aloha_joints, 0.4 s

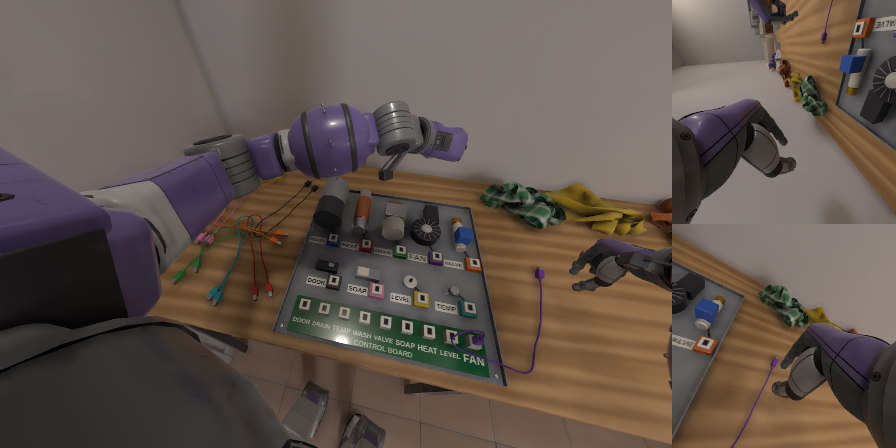R joints 34 35 -6 103 33 -86 12, 498 -311 978, -7 0 -100, 100 0 -7, 13, tips 15 27 125, 15 67 126, 6 44 74, -10 40 66. L joints 75 32 -67 93 35 -38 -33, 633 36 1087, 84 11 -53, -15 99 -3, 12, tips 15 -27 124, 15 -66 125, 7 -44 75, -10 -41 66. Torso joints 518. Base. Head 28 52. Camera 95 35 1406, 54 29 -79, 47 -88 0
[1.301, 0.564, -1.164, 1.631, 0.609, -0.668, -0.570, 0.13, 0.015, -0.027, 0.124, 0.015, -0.066, 0.125, 0.007, -0.044, 0.075, -0.010, -0.041, 0.066, 0.596, 0.609, -0.097, 1.789, 0.570, -1.495, 0.208, 0.14, 0.015, 0.027, 0.125, 0.015, 0.067, 0.126, 0.006, 0.044, 0.074, -0.010, 0.040, 0.066, 0.518, 0.000, 0.000, 0.000, 0.487, 0.911]

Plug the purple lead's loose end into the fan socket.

[1.369, 0.614, -1.202, 1.619, 0.800, -0.642, -0.679, 0.12, 0.015, -0.027, 0.124, 0.015, -0.066, 0.125, 0.007, -0.043, 0.075, -0.010, -0.041, 0.066, 0.545, 0.479, -0.038, 1.850, 0.254, -1.550, 0.656, 0.14, 0.015, 0.027, 0.125, 0.016, 0.067, 0.126, 0.006, 0.044, 0.074, -0.010, 0.040, 0.066, 0.518, 0.000, 0.000, 0.000, 0.487, 0.911]
